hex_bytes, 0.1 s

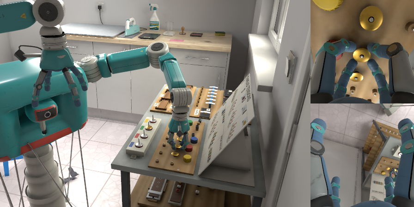R -244 293 679, 0 100 0, 67 0 75, 126, tips 0 -73 123, 72 0 123, 0 72 123, -72 0 123. L 101 626 949, -1 100 1, -75 0 -66, 28, tips 0 20 123, 22 0 123, 0 -21 123, -22 0 123. Base. Camera 1450, 1 42 91, 100 -2 0

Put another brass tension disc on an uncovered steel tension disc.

8008008008008008000008008008008008008008008008008008008008048007FD800800800D508008008007F4800800800800800800800800800800800
